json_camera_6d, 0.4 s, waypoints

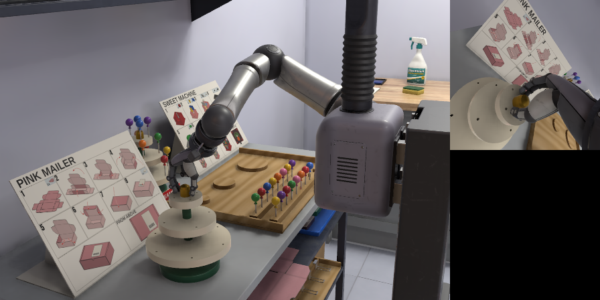R -96 93 1189, 3 95 32, -81 -16 56, 32, tips 12 17 104, 20 61 105, 5 62 105, -8 34 53. Base. Camera 676, -3 -95 -32
{"arm": {"position": [-0.096, 0.093, 1.189], "rotation": [-0.579, 0.281, -0.766, -0.815, -0.160, 0.557], "gripper": 0.032, "thumb": [0.012, 0.017, 0.104], "index": [0.020, 0.061, 0.105], "middle": [0.005, 0.062, 0.105], "ring": [-0.008, 0.034, 0.053]}, "base": [0.000, 0.000, 0.000]}

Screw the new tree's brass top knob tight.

{"arm": {"position": [-0.095, 0.093, 1.191], "rotation": [-0.595, 0.277, -0.755, -0.803, -0.164, 0.573], "gripper": 0.016, "thumb": [0.012, 0.027, 0.104], "index": [0.020, 0.056, 0.105], "middle": [0.005, 0.056, 0.105], "ring": [-0.008, 0.034, 0.056]}, "base": [0.000, 0.000, 0.000]}
